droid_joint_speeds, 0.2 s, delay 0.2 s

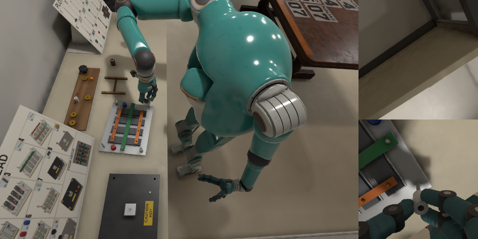R joints 75 48 -72 131 -105 91 58, 294 -96 858, -3 -1 -100, -77 -64 3, 5, tips 0 -12 145, 12 11 146, -12 10 147. L joints -11 5 36 24 -42 104 -107, 102 322 610, 97 -19 14, 7 81 58, 126, tips 0 75 145, 12 -74 147, -12 -74 147. Torso joints 470. Base. Camera 381 390 1544, -24 -44 -86, -95 29 12

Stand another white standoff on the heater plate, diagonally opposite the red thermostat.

[-0.03, -0.01, -0.03, -0.03, -0.06, -0.02, -0.02, 1.00, 0.000, 0.000, 0.000, 0.000, 0.000, 0.000, 0.000, 0.000, 0.000, 0.00, 0.00, 0.00, 0.00, 0.00, 0.00, 0.00, 0.00, 0.000, 0.000, 0.000, 0.000, 0.000, 0.000, 0.000, 0.000, 0.000, 0.000, 0.000, 0.000, 0.00]
